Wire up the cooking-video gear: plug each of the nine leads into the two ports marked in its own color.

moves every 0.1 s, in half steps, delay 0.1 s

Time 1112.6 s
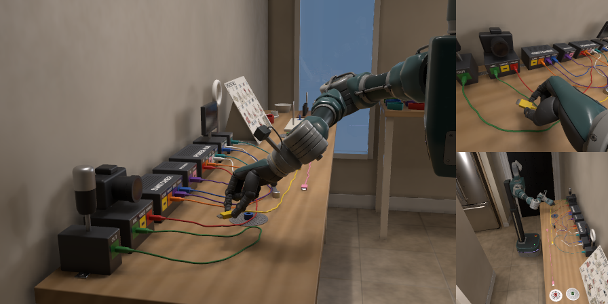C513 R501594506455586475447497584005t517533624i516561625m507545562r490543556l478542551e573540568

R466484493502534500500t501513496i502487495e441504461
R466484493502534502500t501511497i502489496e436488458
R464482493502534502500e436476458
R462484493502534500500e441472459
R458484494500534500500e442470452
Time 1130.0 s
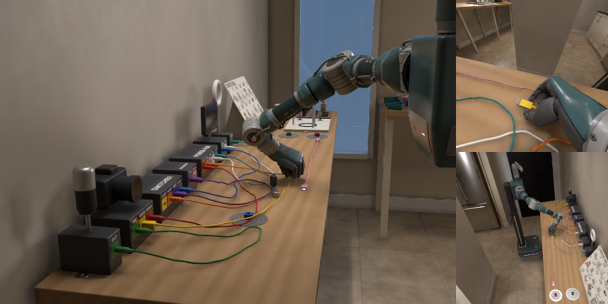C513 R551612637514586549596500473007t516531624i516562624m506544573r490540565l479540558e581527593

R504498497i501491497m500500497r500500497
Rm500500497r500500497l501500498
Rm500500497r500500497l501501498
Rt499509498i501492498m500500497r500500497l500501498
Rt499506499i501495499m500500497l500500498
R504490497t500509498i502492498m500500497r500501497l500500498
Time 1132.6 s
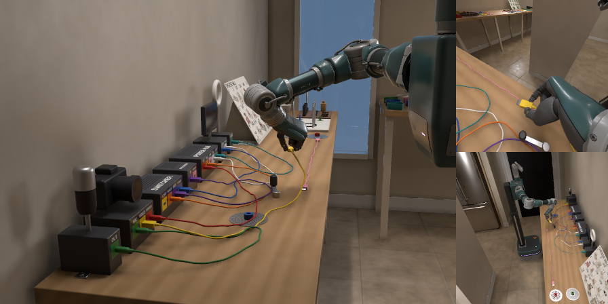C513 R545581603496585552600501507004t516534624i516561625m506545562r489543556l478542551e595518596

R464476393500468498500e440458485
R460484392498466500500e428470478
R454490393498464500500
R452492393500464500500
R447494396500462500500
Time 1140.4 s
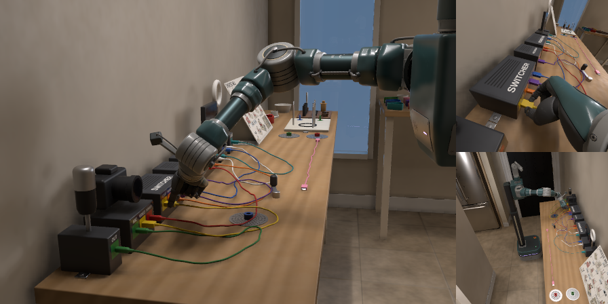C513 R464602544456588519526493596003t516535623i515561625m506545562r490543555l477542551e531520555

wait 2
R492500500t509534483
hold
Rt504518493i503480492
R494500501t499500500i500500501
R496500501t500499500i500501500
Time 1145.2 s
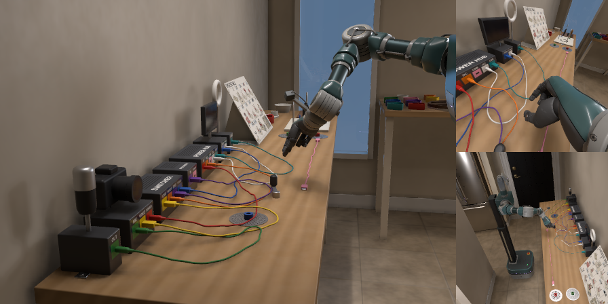C513 R546589630452587509509495599013t514527624i515567625m507544574r490540566l479539559e605508653

B488469492
B490475494
B493482496
B496488497
hold
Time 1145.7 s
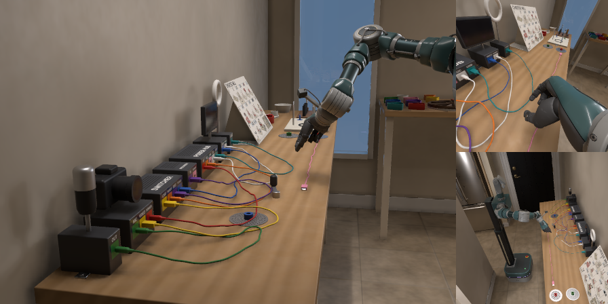C513 R556589644452587510511495599013t514527624i515567625m507544574r490540566l479539559e618508667

hold
hold
hold
hold
hold
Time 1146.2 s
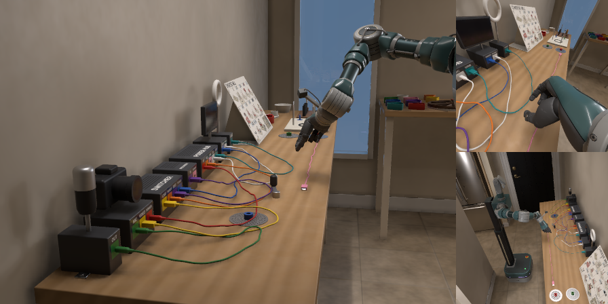C513 R556590644452587510511494599013t514527624i515567625m507544574r490540566l479539559e619508669

hold
hold
hold
R503500495500492500500
R502502491500484500500
R503506485498470500500
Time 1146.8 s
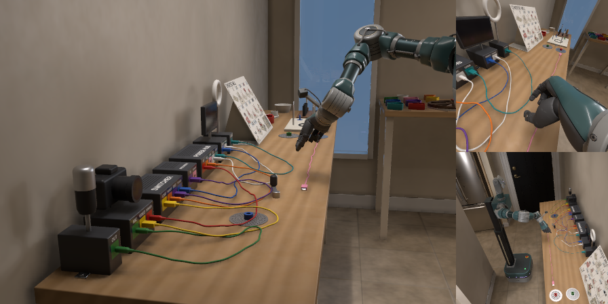C513 R557590644452587510510494599013t514527624i515567625m507544574r490540566l479539559e619508669

R504508477498456500500
R506510468498444502500e550516537
R506512460498436502500e564532546
R505512452498432500500e573548549
R504510448498430500500e571546541
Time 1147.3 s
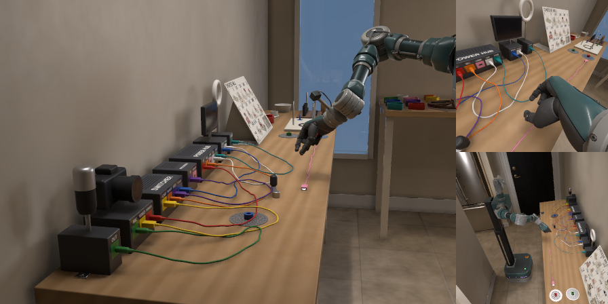C513 R557592638452587489471496596013t514527624i515567625m507544574r490540566l479539559e629510676

R503510444496430501500e568544533
R503512442496430501500e561542529
R500516447496430501500
R499524455498430500500
R498528462498436498500e528534507
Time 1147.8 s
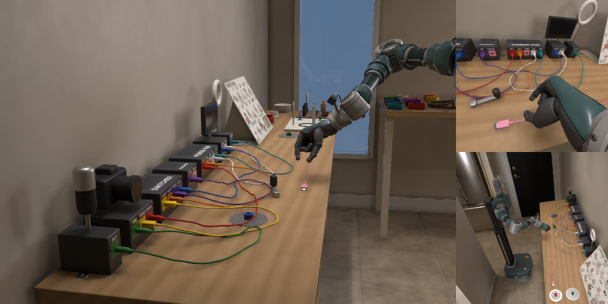C513 R558595624467586462422498563013t514527624i515567625m507544574r490540566l479539559e643520683

R498530470498446498500e519542504
R498526480498462498500e509528502
R497516486498474500500
R500508492
hold
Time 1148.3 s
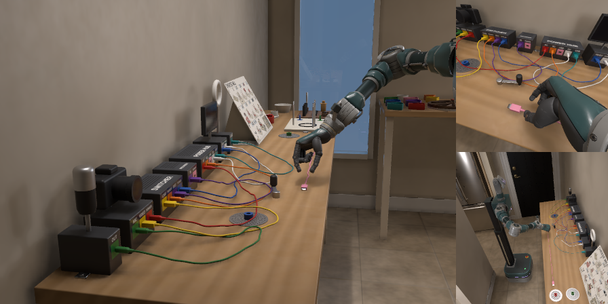C513 R559602617487586451403500526013t514527624i515567625m507544574r490540566l479539559e645525684

hold
hold
R502500498500500500500
R498504492t501502500i500497500
R498510482500498500500t501507499i501493499m500500498r500500498l500500499e495520497
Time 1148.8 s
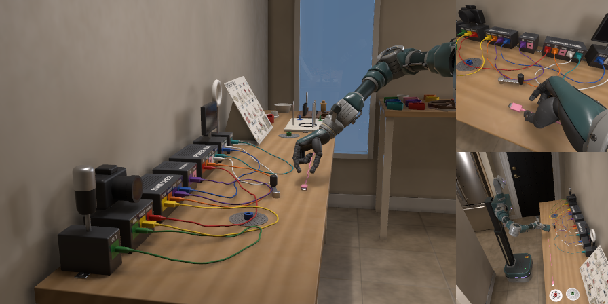C513 R559602617488586450403500524013t514527624i515567625m507544574r490540566l479539559e645525684

R496520470t501502500i500497500m499500500r501500500l500500501e488536492
R495530464500498500500t500498500i500501500r500500501e484542489
R494534469500498500500t500496501m500500501r500500501l500500501
R496532480
R500524492e501526496
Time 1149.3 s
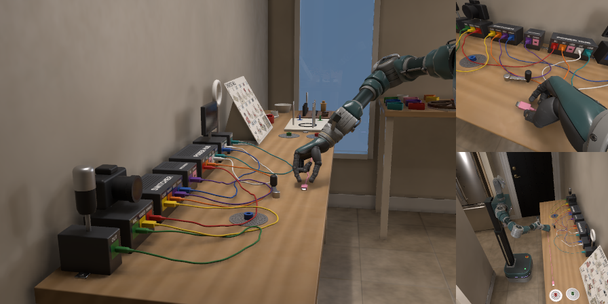C513 R557609610489586450402500522012t515528624i516565625m506544574r490540566l479539560e641533682

R502518498e508524498
R502510500e508520498
R502504498e504510499
Rt499500500e502500502
hold
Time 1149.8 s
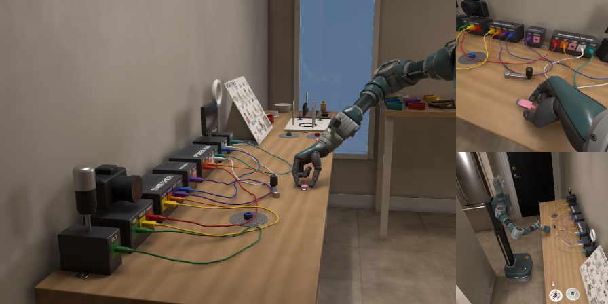C513 R557612610489586450403500522012t516528625i516565625m506544574r490540566l479539560e642538681

hold
Rt499503500i500498500
Rt499505500i500496500
Ri500496500
Rt499506500i500495500
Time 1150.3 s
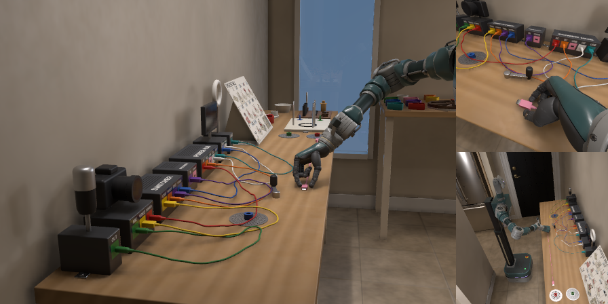C513 R558612610489586450403500522009t516529625i516563625m506544574r490540566l479539560e642537681

Rt499506500i500495500
Rt499503499i500498499
Rt499509497i501493497m500500499r500500499l500500498
Rt500514495i502488496m500500497r500500497l501500497
Rt500516495i502487496
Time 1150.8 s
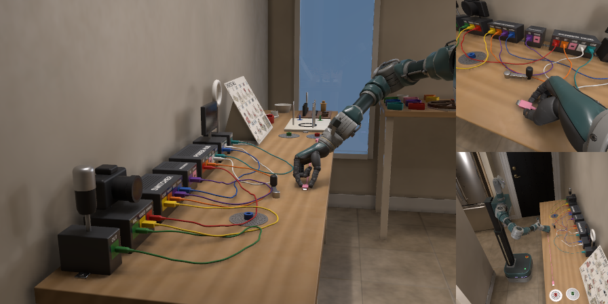C513 R557612610489586450403500522006t517531625i516560625m507544574r490540566l478539559e642537681

Ri502487496m500500497r500500497l501501497
Rm500500497r500500497
Rm500500497l501500498
Rm500500497r500500497l500500498
hold
R500498498t501523492i504479492m500500497r500501497l500500498
R500490498t502530487i506472487m500500497l500501498
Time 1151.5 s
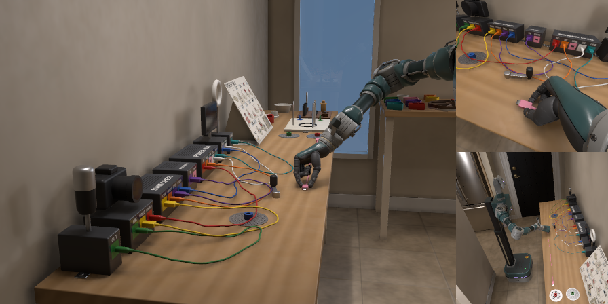C513 R557612610489586450403500522005t517532624i516560625m507544568r490540560l479540554e642537681

R500480498t502531486i505472486m500500497r500501498
R502470498t502524491i503477490m500500497r500501498l500501498
R504472497t501515495i503485495
R502482498t501514496i503486495m500501498l500501499
Ri502486495r499501499
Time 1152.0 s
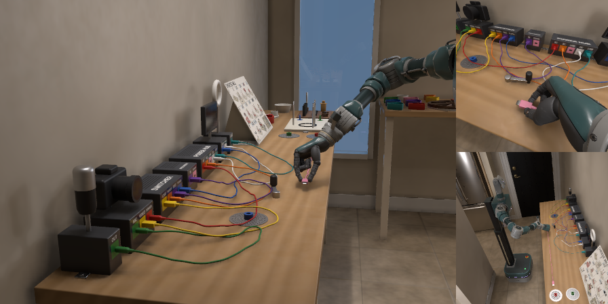C513 R557607610488586450403500522005t516533624i516560625m507544563r490542557l478541551e642534681

hold
hold
hold
R502488500500504500500
R501474504498512500500
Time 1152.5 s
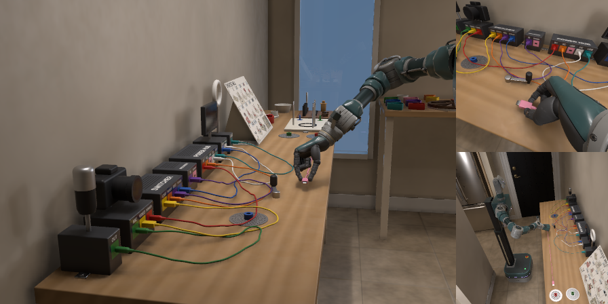C513 R557606610489586450403500522006t516532625i516560625m507545562r490542556l478542551e642534682

R498456509496526503500
R496448513495536503500
R495444517493546504500
R494448520493552504500
R493456518493556505500t502517494i503485494r500501500
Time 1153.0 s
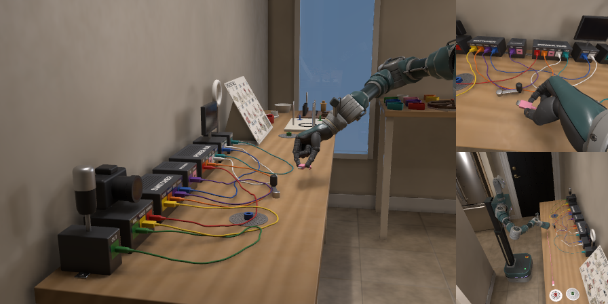C513 R556595614473583451413500549006t516532625i516560625m507545562r490542556l478542551e646535683

R493466516495556505500t502520493i503482493e478512490
R493472514495552505500t503523491i504479491e473512489
R494476511497544505500t503525490i504476490e473510489
R497482507497532505500t503528488i505473488e480508490
R499488504498520502500t503526490i503474489r500500499
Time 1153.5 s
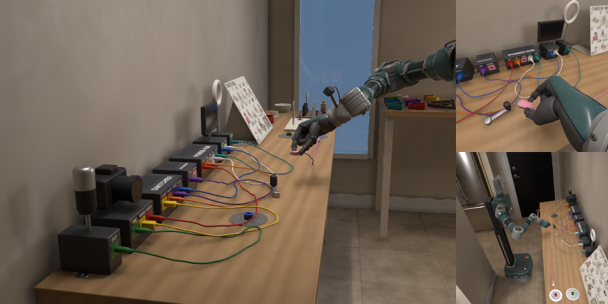C513 R553587619451580465442500581005t516533624i518560625m507545562r490543556l478542551e641538681

R500494500500510500500t502517494i501482493
Rt502514496i501485495
R502498498t503514496
hold
hold
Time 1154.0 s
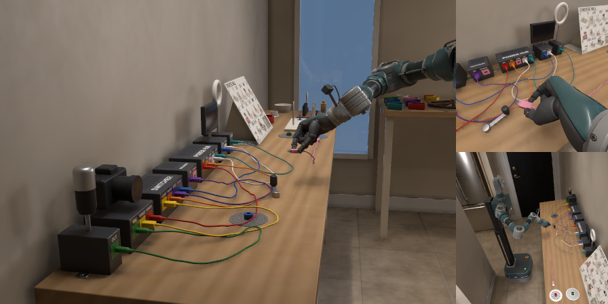C513 R553586619448579468447500585005t516533625i515560626m507545562r490543556l478542551e639538679

B501500501
B507500505
B518501512
B530501520
R493502497500500500500 B540501527
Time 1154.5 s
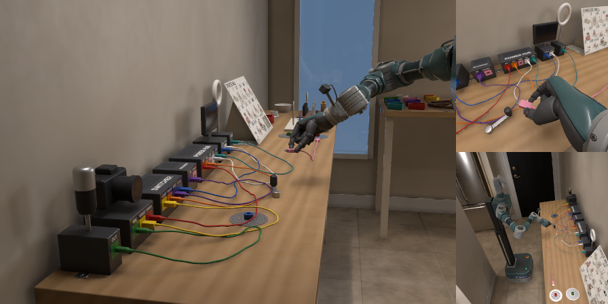C513 R549585618449579467445500584005t517533625i515560626m507545562r490543556l478542551e635538680

B547501532
B550502533
B549502533
B544502530
B536501525
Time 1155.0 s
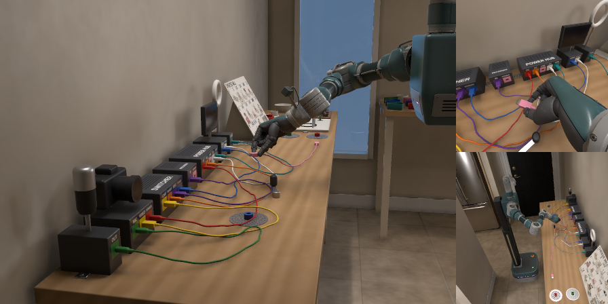C513 R519586610453579461436500577005t517533625i515560626m507545562r490543556l478542551e601538681

B526501517
B513500509
Rt500515495
hold
hold
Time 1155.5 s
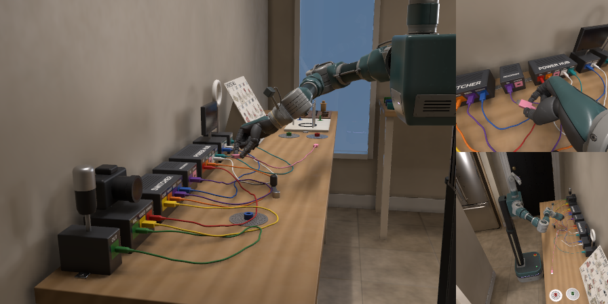C513 R508586605454579459433500574005t517533625i515560626m507545562r490543556l478542551e583538680

hold
hold
hold
hold
hold
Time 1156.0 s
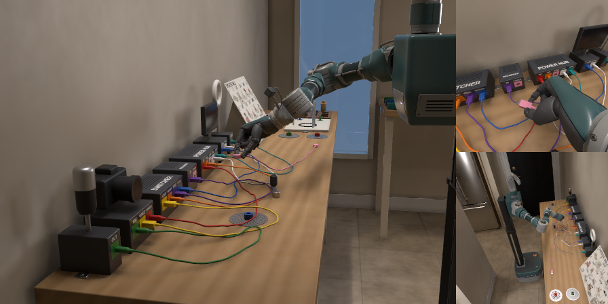C513 R508586606454579459433500574005t516533625i515560626m507545562r490543556l478542551e583538680

hold
hold
R500498498500506500500
R495498497502512500500
R489498494502524498500
R482498493502534498500
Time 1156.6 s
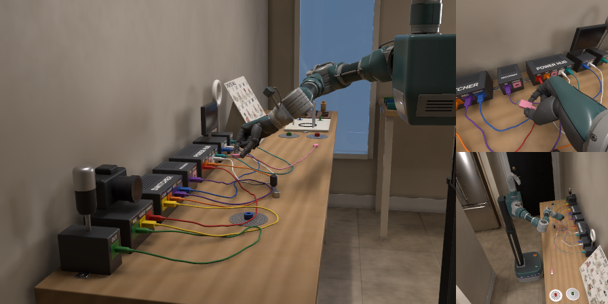C513 R508586606453579462437500578005t516533625i515560626m507545562r490543556l478542551e582539679

R478496494502544498500
R476496493503550495500e433504438
R474496493503554495500t501516495i503483494e425482431
R470496492503554495500t502519493i504480492e426470427
R464500495501554494500t502522492i504478491e434468425
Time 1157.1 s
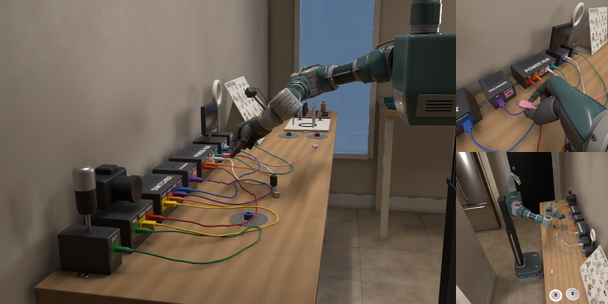C513 R501585606444581484473500596005t516533625i516560626m507545562r490543556l478542551e567540665

R458506494500554492500t502525490i504475488e440468422
R456516496500550492500t502517494i502482493e445470419
R454524495501544494500t502514496i502485495e454474423
R459536498501534494500e464478432
R465546501499524496500t502518494i501482493e475488444
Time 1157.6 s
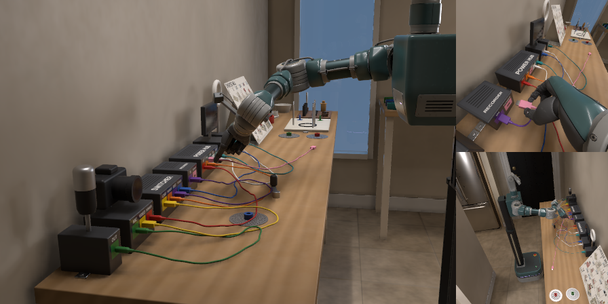C513 R490589606448585508515500599005t516533625i517560626m507545562r490543556l478542551e552533646

R476552505500514498500t503521492i503479491e484494458
R487550505500506500500t503524491i504477490
R495538503502502500500t503527489i505474488
R498526500t503525490i503475489
R498512498t502516495i501483494l500501499
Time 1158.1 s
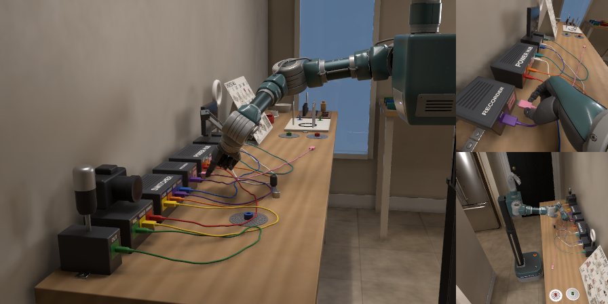C513 R485601607450586514525499597005t516533624i516560625m507545562r490543556l478542551e549532636

Rt502514496i502486495
hold
R504498497
hold
R500498498t502517494i503483494l501499501
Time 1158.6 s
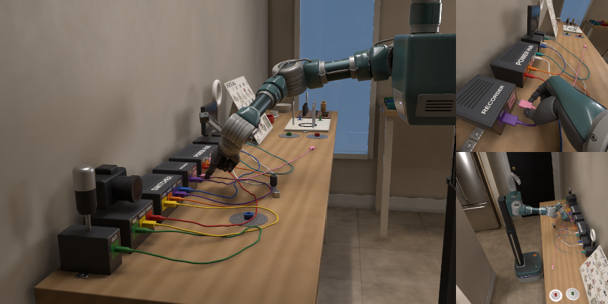C513 R485602607450586513524499597006t517532625i516560625m507545562r490543555l478543550e548533636

R498496498501500496500t502518494
R495496497505498493500
R493494497504496491500i503482493
R496496499505496493500
R498496500
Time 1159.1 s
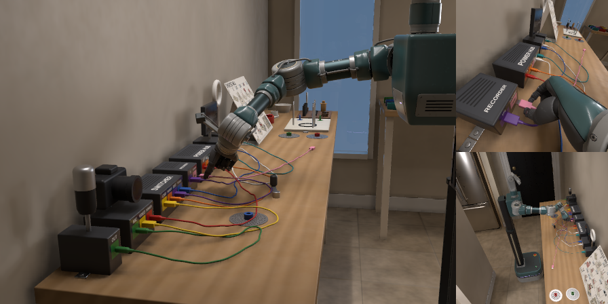C513 R484602607454588515523496597005t517533625i516560625m507545562r490543556l478542551e548533634

hold
hold
hold
R498498498
R496500499
R492500500
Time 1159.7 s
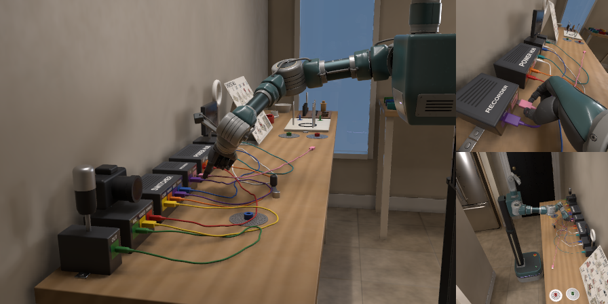C513 R483602607455588515522495597005t517533625i516560625m507545562r490543556l478542551e548532634

R492500500
R492498500
R492498502500502502500
R489498498500504502500t502521492i504479491
R489500494500506500500t503525490i505475489
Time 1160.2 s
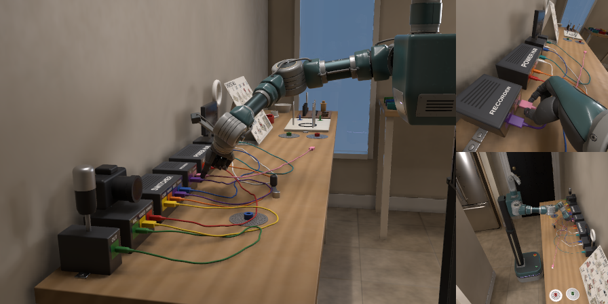C513 R481602608455588515523495597005t516533625i516560625m507545562r490543556l478542551e547533632

R489500498500508500500t504528488i505472487
R491500506500508500500t505531486i507468484
R491500504t506533484i508465481
R490500500500502502500t507535483i508464480
R491500498500502502500
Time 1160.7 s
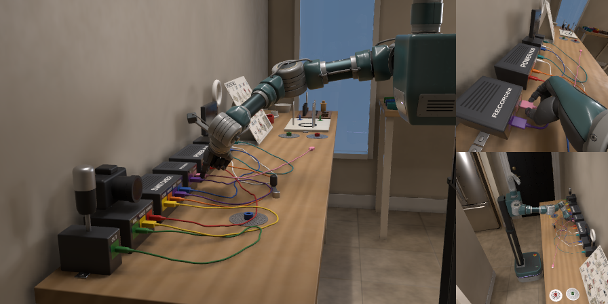C513 R480602608456588518528495596004t513535624i515560625m507545562r490543556l478542551e547533630

R491500498
hold
hold
hold
R490502500500504502500t509536482i508462478
R486502501500508502500
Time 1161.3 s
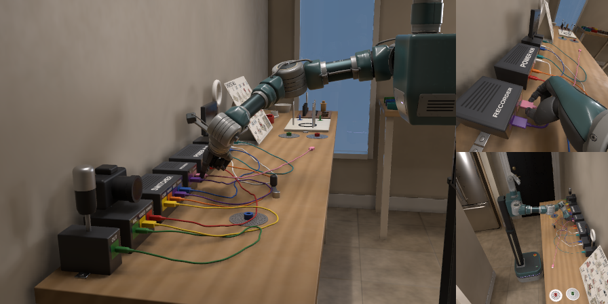C513 R480602608456588518529495595003t513535624i515561625m507545562r490543556l478542551e547534629

R484502499500508502500t510536481
R488500500500508502500i509462478
R490498500
hold
hold
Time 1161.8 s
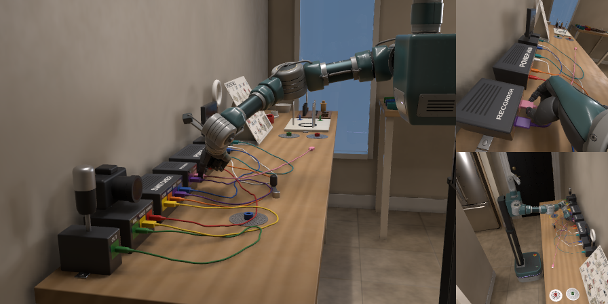C513 R479602607457588521535494593003t513536623i515562626m507545562r490543556l478542551e546535625

Rt511534483i509461478
hold
R492500502t506518493i504478492
R494500501t500501500i500500501
R496500501t500499500i500501500
R498498500t501499500i500501500
R506498499t501498500i500501499
Rt501498499i500502499
R512492498t502493500i500504499m500499504r500499504l500499503
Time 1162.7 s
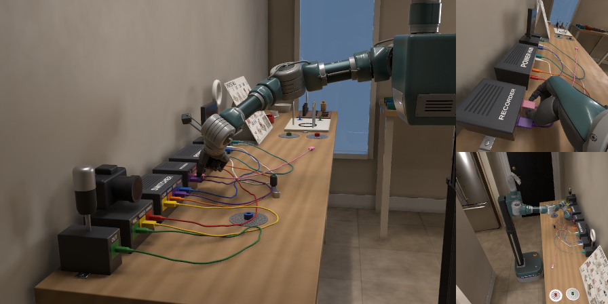C513 R478602608457588521535495594007t512533624i515565626m507545562r490543556l478542551e546534626

R513486495m500500505r500499503
R524480497500504500500t502496501i500501500m500499506r500498507l501498506
R541474502500508500500i500499500m499500506r500499504
R562472514500516500500m499500503r500500504l500500503e505478536
R580474533498526500500m500500502r500500502l500500502e507458547
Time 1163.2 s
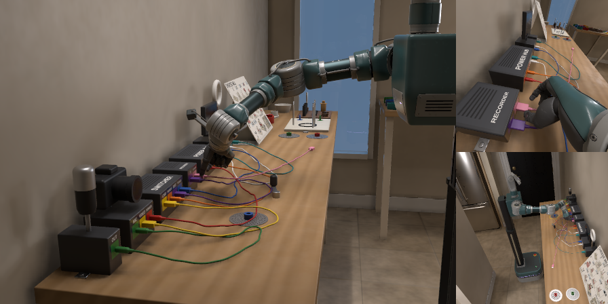C513 R483598608457588522537495593014t515527624i515568625m507544569r490541562l479539556e547532630

R593484557498534500500m500500502r500500502l500500502e511442553
R595490579500538502500r500500502e516432560
R595496597500540500500m500500502r500500502
R589500609500540500500m500500502l500500501
R586500615500540500500r500499501
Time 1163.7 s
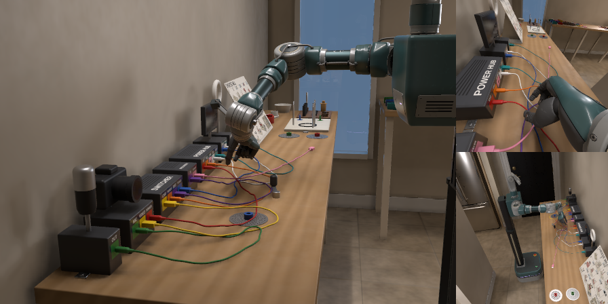C513 R504595624463587532560496580014t515527624i515567625m506544572r490541565l478539559e551520645

R584500616500540500500m500500502
R584500616500540500500
R584500614500540502500l501500500
R584500614500538502500
R584498614500538502500
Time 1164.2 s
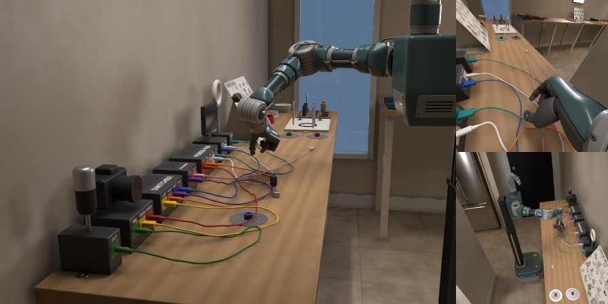C513 R526595654475587543584497555013t515527624i515567625m506544574r490540566l478539560e567519669

R584498614500538500500
R582498614502538500500
R582498614502538500500
R582498616502538502500
R582500616500538502500
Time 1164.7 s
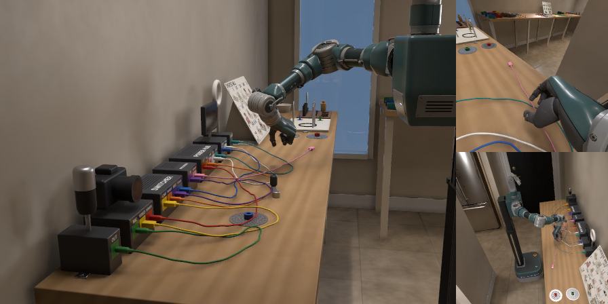C513 R547595683489587549597498525013t515527624i515567625m506544574r490540566l479539560e590519686

R582500616502538502500
R582502612502538502500
R581506610502540502500
R575514601502540502500
R564524587502538502500
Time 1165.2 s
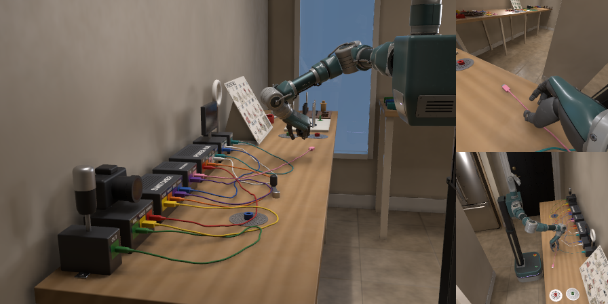C513 R567595713505586550600499491013t515527624i515567625m506544574r490540566l479539560e611521693

R547528564502532500500
R531526541502524500500
R516518519502514500500
R507508507e479480498
hold
